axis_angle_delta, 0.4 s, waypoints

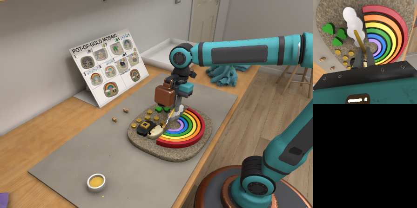R 399 212 99, -3 12 -99, -96 -27 0, 10. Camera -124 783 645, 61 -55 -57, -65 -76 2

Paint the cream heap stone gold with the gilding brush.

position: -0.4 0.5 -0.1; rotation: -0.98 -0.17 -0.07 0.5; gripper: 0.6
